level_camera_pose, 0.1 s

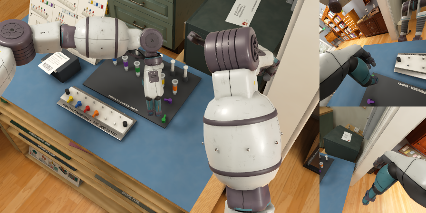R 201 698 545, 0 100 0, 76 0 65, 119, tips 21 -14 152, 30 130 154, 6 130 155. L -43 1089 765, 1 100 -4, -18 4 98, 38, tips 21 -29 153, 33 -87 155, 9 -87 154. Base. Camera 1189, -1 82 57, 100 2 0
R550674386500600500576500565119t500500500i500500500m500500500 L489772441501600496482504598038t500500500i500500500m500500500 B500500500

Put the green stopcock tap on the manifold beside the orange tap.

L493774441500600497499503600038m500501500
